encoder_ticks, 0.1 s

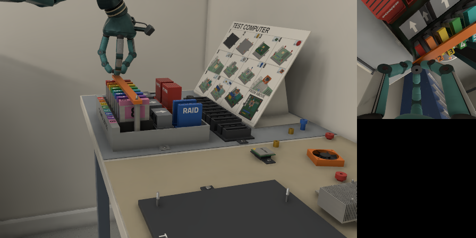R joints 13 25 75 -8 -67 -167, 549 -123 136, -9 4 -99, -90 43 10, 24, tips 0 -20 152, 17 10 153, -19 11 153. Torso joints 825. Base. Camera -360 -639 331, 89 32 -32, 34 -94 3
2201,2330,2904,1962,1290,152,24,0,-20,152,17,10,153,-19,11,153,825,0,0,2048

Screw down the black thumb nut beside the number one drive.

2199,2330,2903,1947,1286,178,4,0,-10,148,4,3,146,-5,3,146,825,0,0,2048
